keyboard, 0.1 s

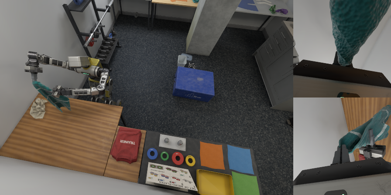R -935 897 648, -10 64 -76, 16 76 62, 3. L -927 1058 647, -100 3 8, -8 0 -100, 6. Base. Camera 2361, 2 87 49, 100 -2 0

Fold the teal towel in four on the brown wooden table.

R> x2 L> a1 r1 x1 B 1 0 0.8
